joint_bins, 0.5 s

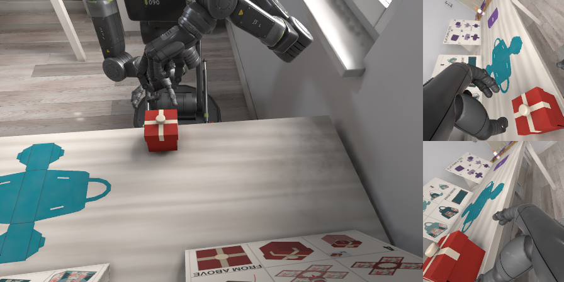R joints 26 -1 -67 110 -75 -112 148, 441 -36 41, 98 0 -18, 0 -100 0, 96, tips 15 -12 123, 24 106 124, 6 106 125, -10 40 66, -22 40 59. L joints 86 27 -51 104 75 -76 -13, 523 5 196, 33 -8 -94, -21 97 -16, 41, tips 15 -18 124, 24 -75 125, 6 -75 126, -10 -41 66, -21 -40 60. Torso joints 184. Base. Camera 979 68 638, -55 8 -83, 7 100 6

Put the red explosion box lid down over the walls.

done
